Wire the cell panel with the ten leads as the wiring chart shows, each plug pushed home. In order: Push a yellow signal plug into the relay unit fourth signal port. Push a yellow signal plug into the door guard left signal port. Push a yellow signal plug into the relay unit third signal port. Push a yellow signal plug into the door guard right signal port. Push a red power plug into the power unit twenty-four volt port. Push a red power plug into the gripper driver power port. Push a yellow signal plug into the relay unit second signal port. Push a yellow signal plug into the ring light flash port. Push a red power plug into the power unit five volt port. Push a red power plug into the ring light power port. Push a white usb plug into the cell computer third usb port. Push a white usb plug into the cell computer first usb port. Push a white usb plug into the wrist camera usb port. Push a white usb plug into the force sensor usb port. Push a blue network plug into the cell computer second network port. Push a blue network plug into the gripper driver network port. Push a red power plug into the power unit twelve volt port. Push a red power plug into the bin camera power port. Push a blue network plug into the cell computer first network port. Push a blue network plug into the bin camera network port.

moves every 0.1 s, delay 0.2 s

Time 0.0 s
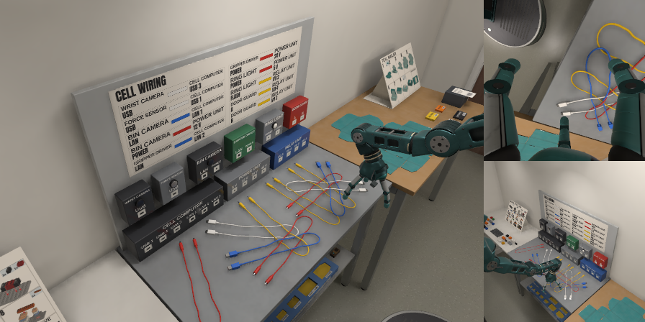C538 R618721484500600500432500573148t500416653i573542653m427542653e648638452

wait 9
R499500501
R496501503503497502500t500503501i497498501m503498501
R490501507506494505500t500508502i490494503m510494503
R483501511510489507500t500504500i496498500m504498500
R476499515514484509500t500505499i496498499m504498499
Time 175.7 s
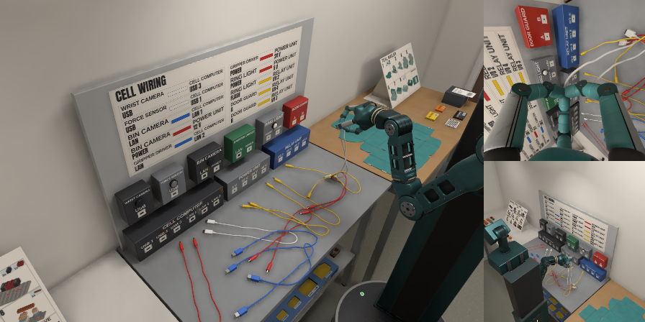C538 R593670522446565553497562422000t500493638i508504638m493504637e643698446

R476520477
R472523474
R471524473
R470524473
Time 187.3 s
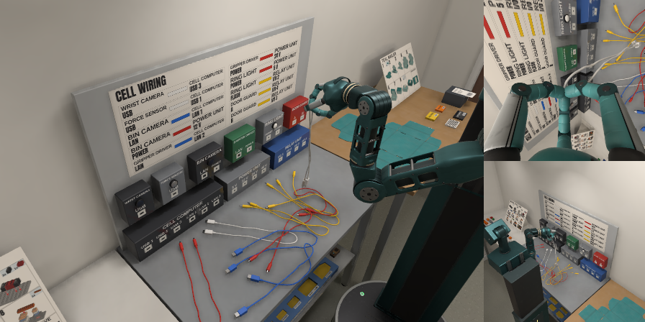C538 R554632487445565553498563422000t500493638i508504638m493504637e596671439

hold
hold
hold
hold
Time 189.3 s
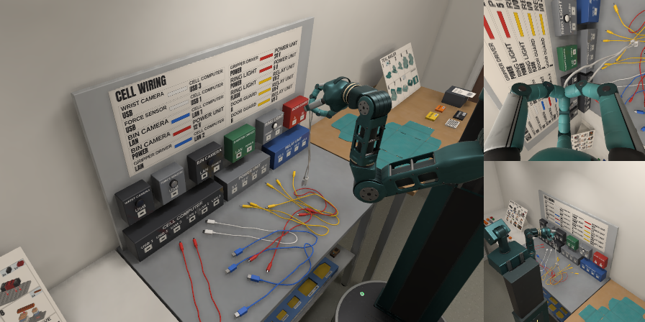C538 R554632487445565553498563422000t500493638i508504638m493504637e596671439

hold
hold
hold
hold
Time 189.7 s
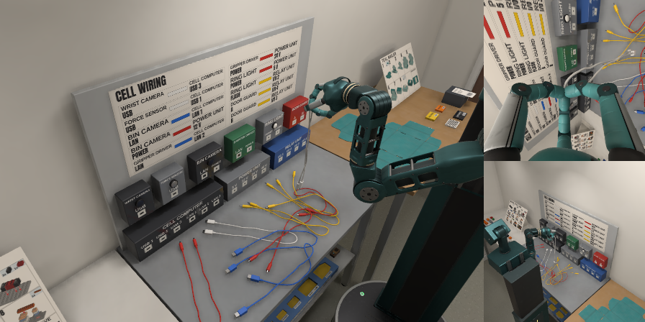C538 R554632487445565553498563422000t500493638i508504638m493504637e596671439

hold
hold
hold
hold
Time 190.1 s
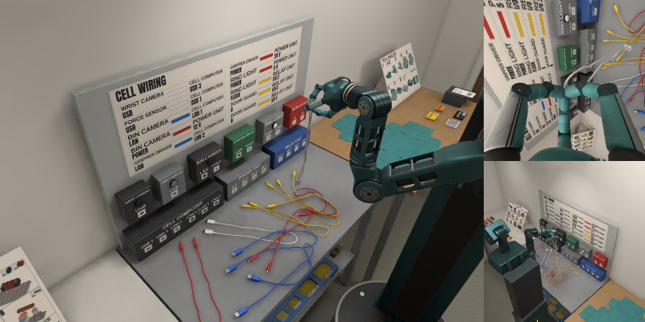C538 R554632487445565553498563422000t500493638i508504638m493504637e596671439

hold
hold
hold
hold
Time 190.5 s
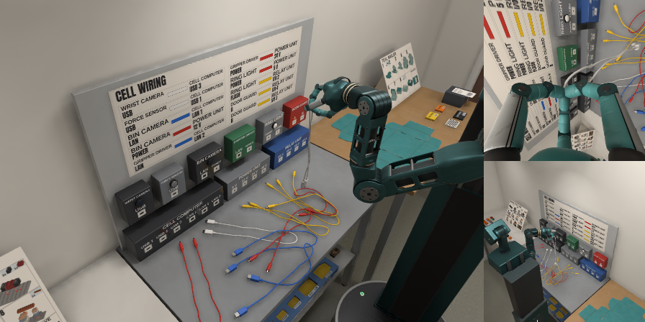C538 R554632487445565553498563422000t500493638i508504638m493504637e596671439

hold
hold
hold
hold
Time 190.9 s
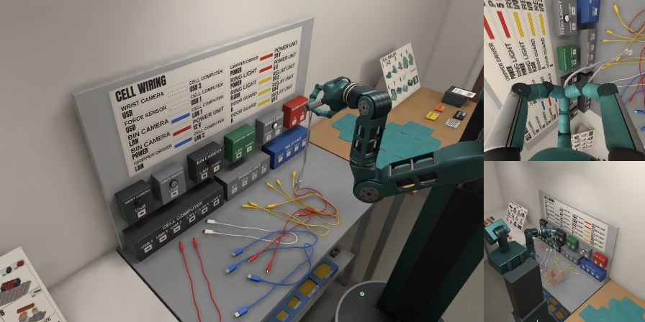C538 R554632487445565553498563422000t500493638i508504638m493504637e596671439

hold
hold
B500500491
B500500478
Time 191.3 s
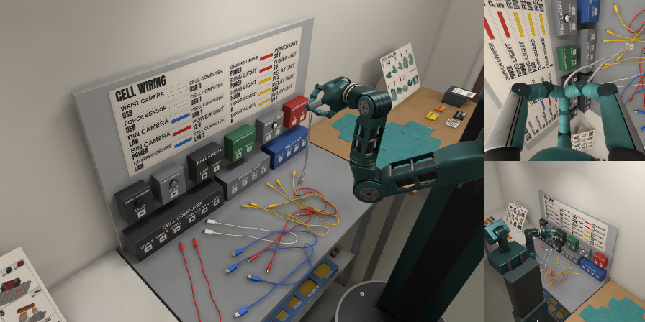C538 R554632487445565553498563422000t500493638i508504638m493504637e596671439

R501500501 B500500471
B500500477
R500500500 B502500491
B509500499
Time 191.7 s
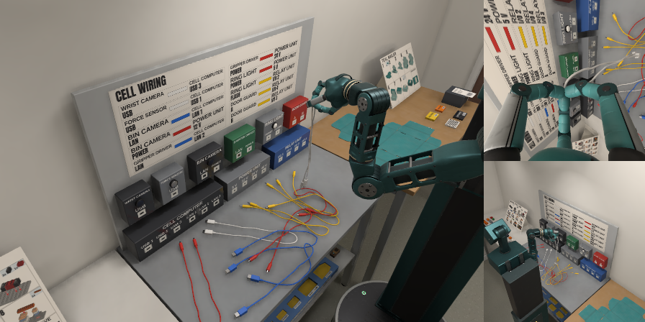C538 R557632495449565556493563422000t500493638i508504638m493504637e597671443

B519500501
B530500500
B540500500
B549500500
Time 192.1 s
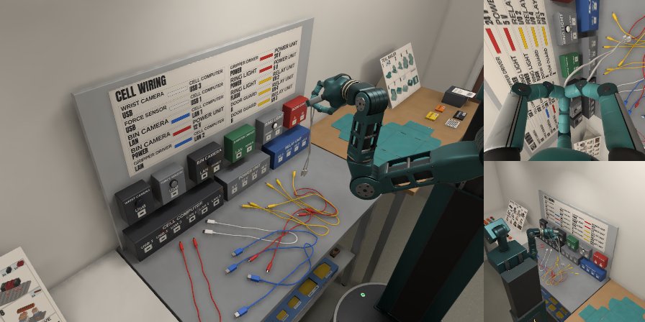C538 R555632492449565557493562422000t500493638i508504638m493504637e594671441

B556500499
B561500499
B564500499
B566500499
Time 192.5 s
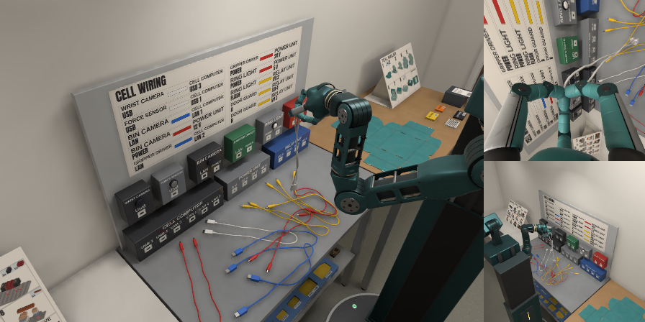C538 R539632476449565557493562422000t500493638i508504638m493504637e580671427

B566500499
B564500499
B560500499
B555500499
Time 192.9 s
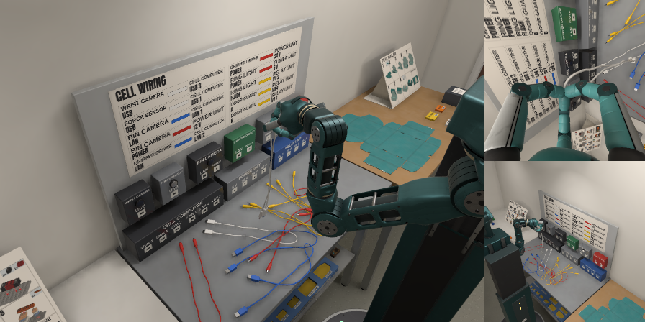C538 R519632455449565557493563422000t500493638i508504638m493504637e560671406

B547500499
B539500499
B529500499
B519500500
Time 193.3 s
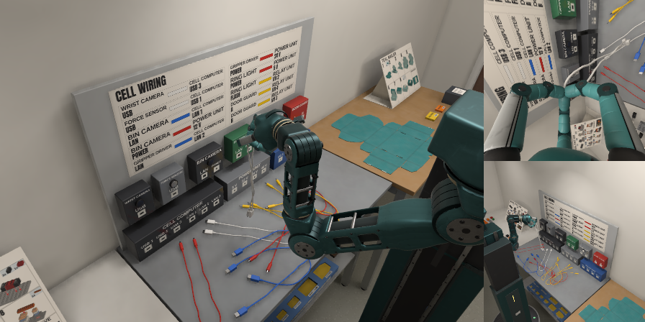C538 R503632438450565557492563423000t500493638i508504638m493504637e543671389

hold
hold
hold
hold
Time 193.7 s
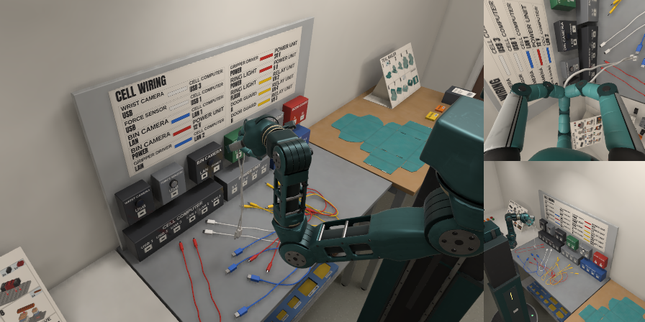C538 R498633434450565557492563423000t500493638i508504638m493504637e537671382

hold
hold
hold
hold
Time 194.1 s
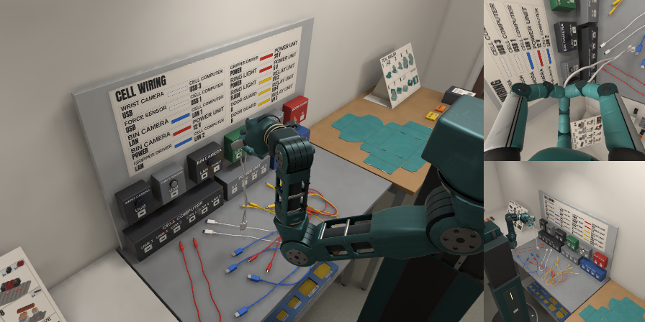C538 R498632434450565557492563422000t500493638i508504638m493504637e537671383

hold
hold
R496501499498499503500
R492501498497498506500
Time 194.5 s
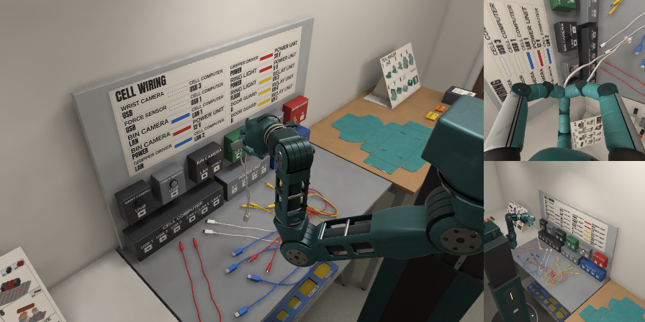C538 R499632434449565557492563422000t500493638i508504638m493504637e537671383

R489502497494498509500
R487502497492497513500
R486502497491496515500
R486503497490496514500
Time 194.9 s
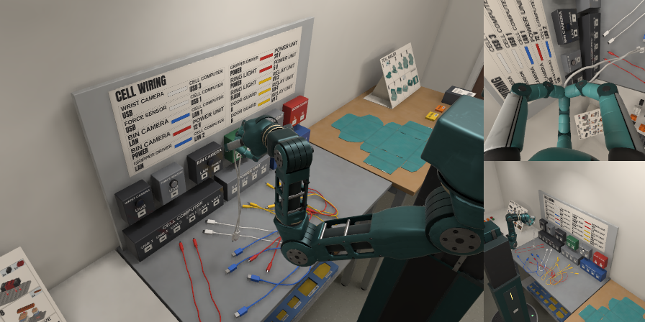C538 R494633433441563551488556418000t500493638i508504638m493504637e538671383

R487503497490497514500
R488502498489497514500
R489502498489497514500
R490502498489498513500
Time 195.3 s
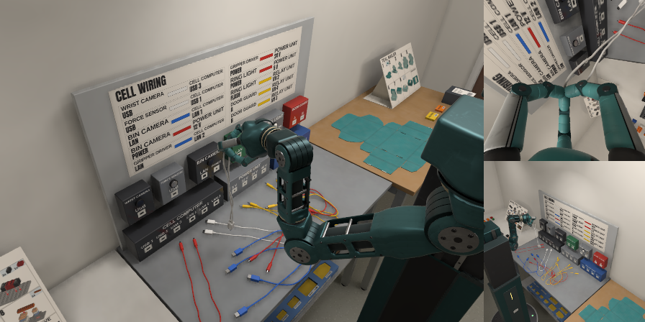C538 R488634431426555539482539410000t500493638i508504638m493504637e541673386

R490502497488498513500
R490502497487498513500
R490502498487499513500
R490502498487499512500
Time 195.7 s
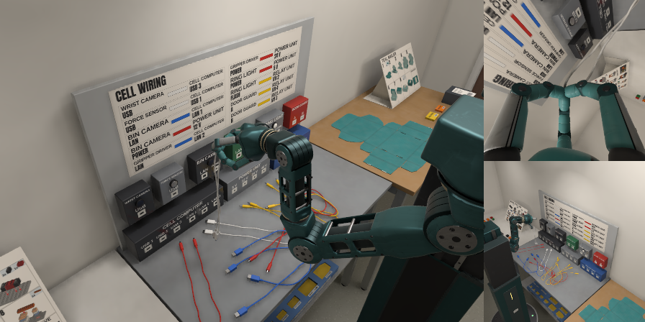C538 R483635430415545527479518404000t500493638i508504638m493504637e544675388

R491503498487499512500
R491503498487500512500
R491502498487500511500
R491502498486500511500
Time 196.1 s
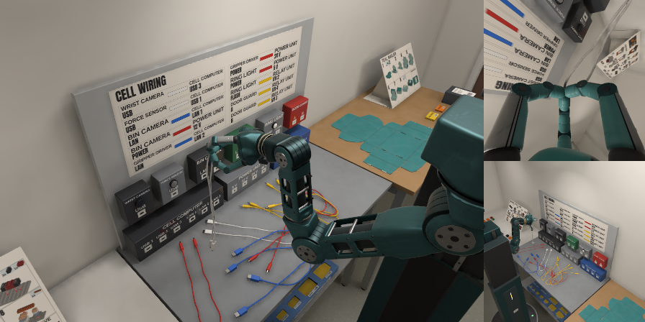C538 R478636429407533518479494402000t500493638i508504638m493504637e546677389

R491502498486500511500
R492502498486501511500
R492502498485501510500
R492502498485501509500
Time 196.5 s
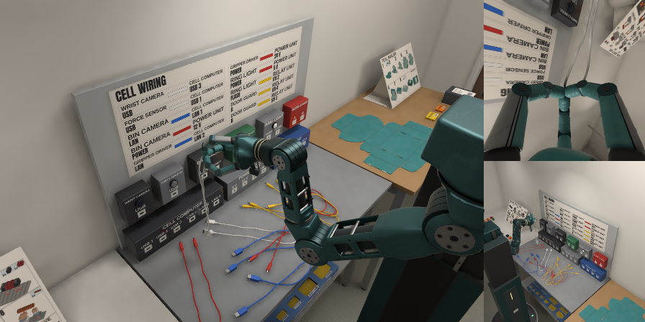C538 R474636428403521512482470406000t500493638i508504638m493504637e549679389

R491502498485502509500
R491502497485502509500
R492502497485502509500
R492502497485503508500
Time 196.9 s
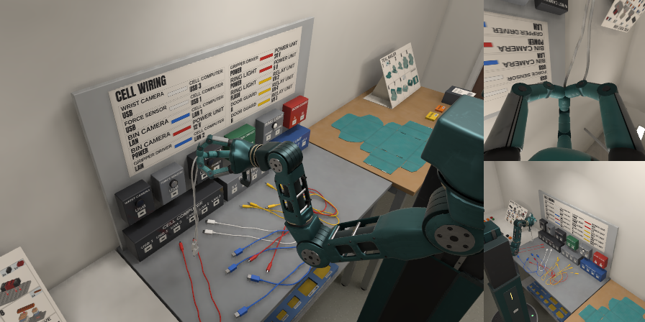C538 R470637427401510511485447416000t500493637i508504638m493504638e550680389

R492501498484503508500
R492501497484503508500
R492502497484503507500
R491502497484503506500
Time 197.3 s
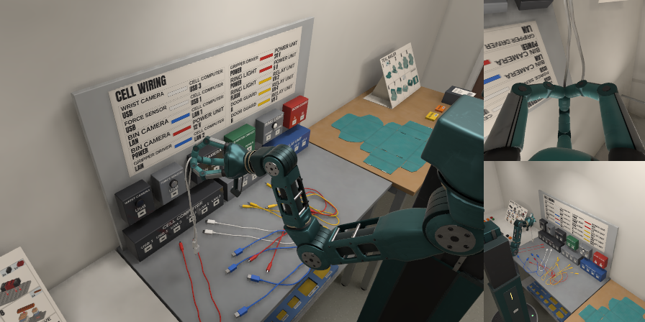C538 R467637426401500514490427432000t500493638i508504638m493504638e550681388

R492501498484504506500
R492501498484505506500
R492501497484505506500
R491501496484504505500
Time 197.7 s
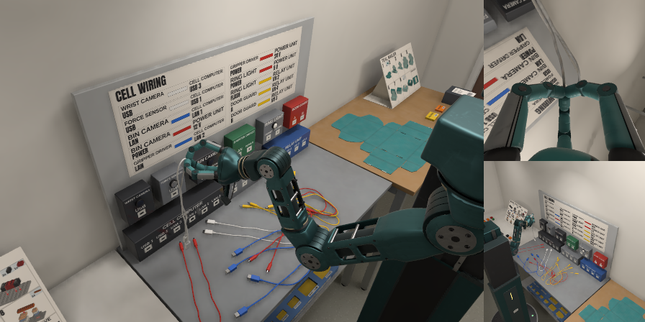C538 R463638425402496521494412453000t500493638i508504638m493504638e549681386

R492501497484505505500
R492501498484505505500
R492501497484505504500
R492501497484506504500
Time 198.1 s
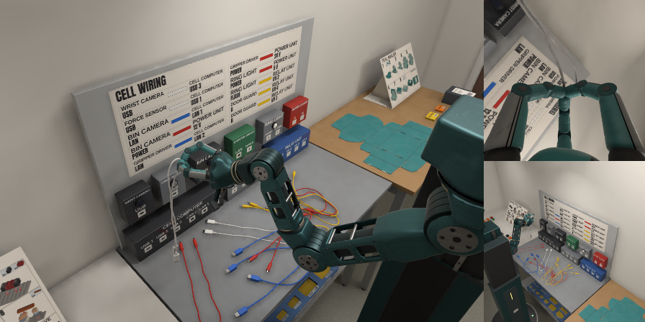C538 R459639424405494530498403476000t500493638i508504638m494504637e547680385

R492501497484506504500
R491500497483506503500
R491500497483506502500
R491501497484506502500
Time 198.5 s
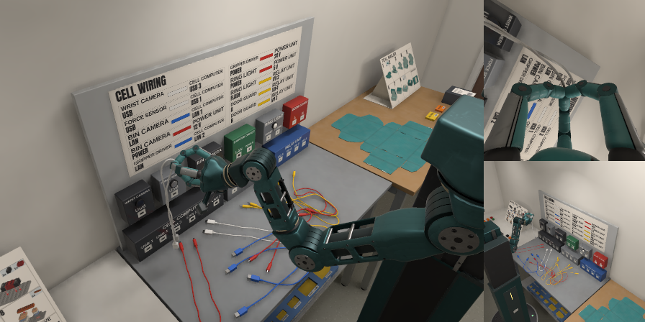C538 R456639422408498539503400501000t500493638i508504638m494504637e544677384

R491501497484507502500
R492500497484507502500
R492500497484507501500
R491500497484507501500
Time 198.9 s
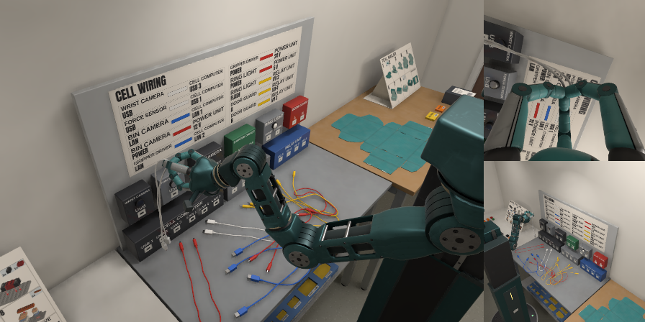C538 R452640421413507548507404525000t500493638i508504638m494504637e539673383

R490500497484507501500
R491500498484507500500
R491500498484508500500
R491500497484508500500
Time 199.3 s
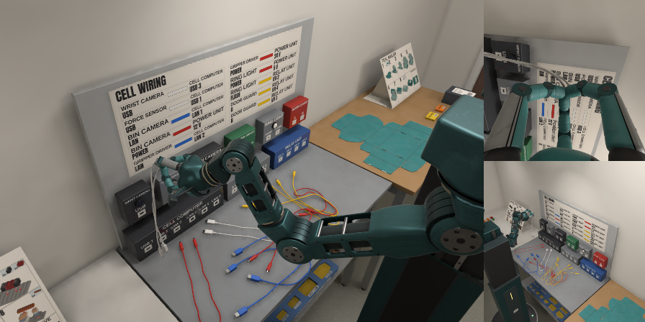C538 R448640420418518554512413547000t500493638i508504638m494504637e535668382

R490500497485507499500t500514488
R491500497486507499500
R492500498488506499500
R494500498490505499500m519489483
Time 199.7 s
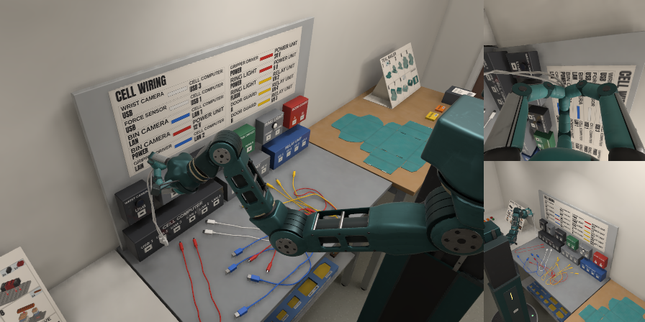C538 R444641419425533558517426565000t500493638i508504638m494504638e530660383

R495500499492504499500
R495500498493504499500
R495500498492504499500i481489483m519489482
R494499498492504499500
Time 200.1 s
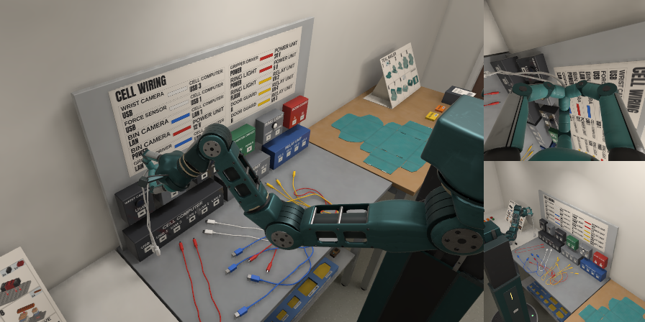C538 R441641419431543558521435573000t500493638i508504638m494504638e527655383

R494500499492504499500
R494500499493504499500
hold
R499499499499501500500
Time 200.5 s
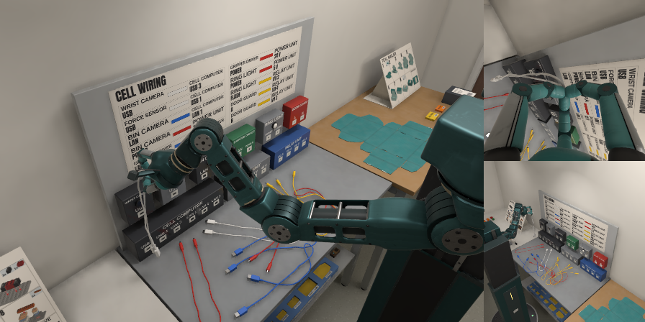C538 R439642418435551557525444579000t500493638i508504638m494504638e525649383

hold
hold
hold
hold
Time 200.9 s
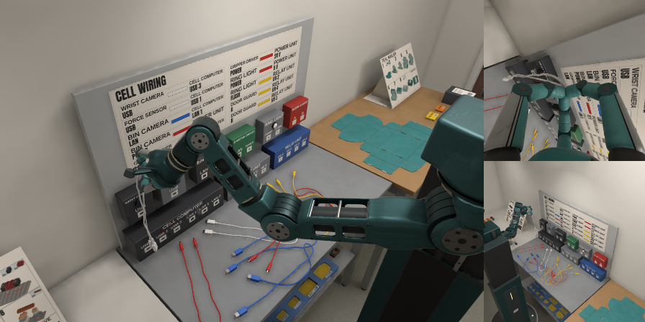C538 R438642418437553557526446580000t500493638i508504638m494504638e524647383

hold
R500500500499500500500
R498500500497502500500
R495500499494504499500
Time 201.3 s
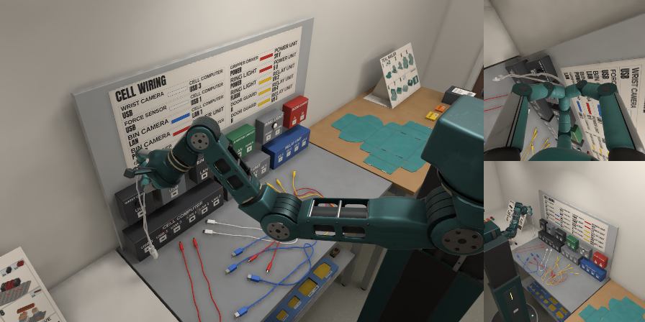C538 R438642418437553557526446580000t500493638i508504638m494504638e524647383

R493500498492504498500
R493500498492504498500
R493500498493504499500
R493500498493504499500
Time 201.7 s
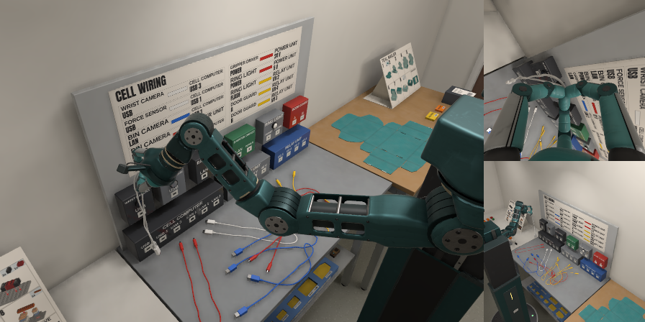C538 R436642417441559555529453583000t500493638i508504638m494504638e523643383

R492500498492504498500
R492500498492504498500
R493500498494504499500
R495501498496503499500
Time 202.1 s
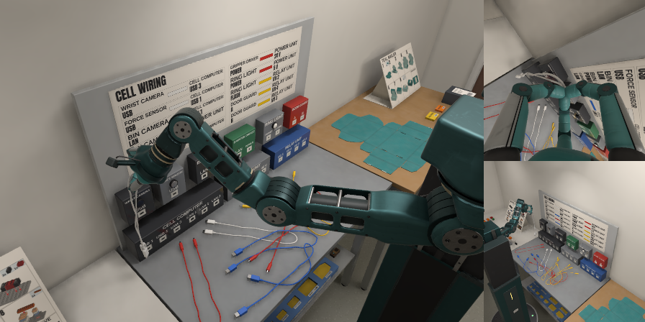C538 R432643416446567551533461586000t500493638i508504638m494504638e521636384

R498506499497501499500
R499511500
R500516500
R501517500
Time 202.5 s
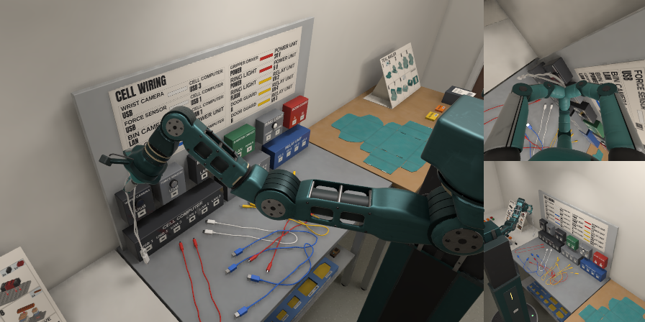C538 R431645416449571549536466587000t500493638i508504638m494504638e520631384

R502517500
R503517500
R504517500
R506516501
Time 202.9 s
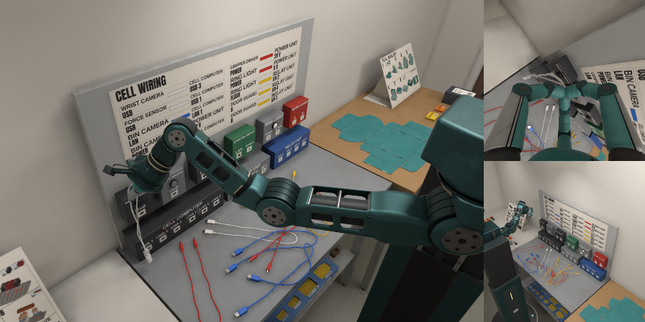C538 R431652416449571549536466587000t500493638i508504638m494504638e521636384

R508515501499500499500
R509515501498501497500
R510514501497501497500
R512512501497500497500
